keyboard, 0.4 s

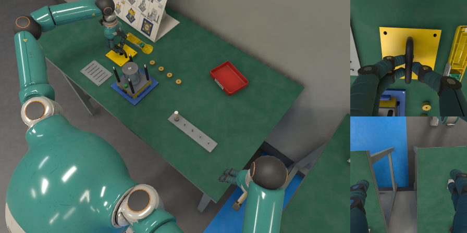R 184 764 138, 0 100 1, -76 -1 65, 126, tips 0 -75 146, 12 74 147, -12 74 147. L -288 912 841, 1 100 -1, 67 0 75, 6, tips 0 12 145, 12 -11 147, -12 -11 146. Base. Camera 968, -2 89 46, 100 2 0

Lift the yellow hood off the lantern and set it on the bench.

L> f8 x6
